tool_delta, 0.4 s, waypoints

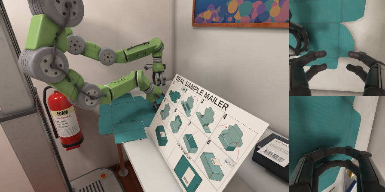R 93 465 866, 58 77 26, 70 -64 33, 0, tips 18 -5 129, 18 4 130, -18 6 131, -18 -4 130. L 70 399 1013, 2 99 -15, -20 15 97, 49, tips 18 33 132, 18 -32 131, -18 -32 131, -18 33 131. Base. Camera 490, -3 42 91, 100 7 0

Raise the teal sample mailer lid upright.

R540415403499500500500t500515488i500474478m500472478r500525478 L510540510536505521499t500500500i500500500m500500500r500500500 B500500500
